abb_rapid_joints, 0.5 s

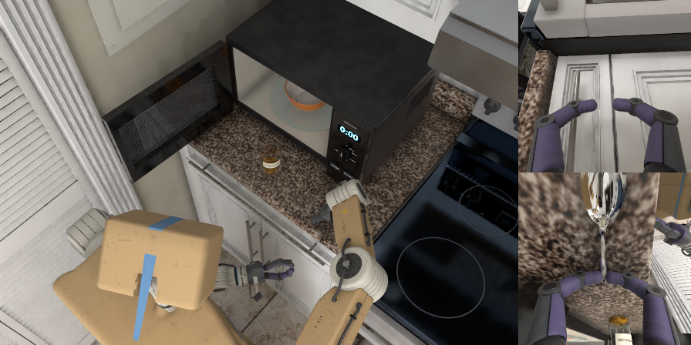R joints 108 -3 -120 54 -48 33 -1, 532 -20 916, 12 35 -93, -95 31 0, 3, tips 0 -11 130, 0 9 130. L joints 4 8 -48 70 9 23 10, 413 -9 735, 77 -64 0, 0 0 -100, 20, tips 0 19 130, 0 -18 130. Torso joints 448. Camera -84 -377 2183, 39 39 -83, 66 -75 -4
T_ROB_R: MoveAbsJ [107.8,-2.9,-120.1,54.3,-48.2,33.1,-0.8], vmax, fine, tool0;
T_ROB_R: g_MoveTo 3.3;
T_ROB_R: Set_thumb [0.0,-11.2,130.0];
T_ROB_R: Set_index [0.0,8.8,130.2];
T_ROB_L: MoveAbsJ [3.8,7.7,-48.3,70.3,9.2,23.2,10.1], vmax, fine, tool0;
T_ROB_L: g_MoveTo 20.1;
T_ROB_L: Set_thumb [0.0,18.9,130.0];
T_ROB_L: Set_index [0.0,-17.8,130.2];
Set_torso [447.6];

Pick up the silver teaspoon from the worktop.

T_ROB_R: MoveAbsJ [109.2,-4.6,-125.6,54.1,-43.4,44.7,-17.2], vmax, fine, tool0;
T_ROB_R: g_MoveTo 0.0;
T_ROB_R: Set_thumb [0.0,-9.1,128.7];
T_ROB_R: Set_index [0.0,5.8,128.5];
T_ROB_L: g_MoveTo 19.9;
T_ROB_L: Set_thumb [0.0,18.9,130.1];
T_ROB_L: Set_index [0.0,-17.4,130.5];
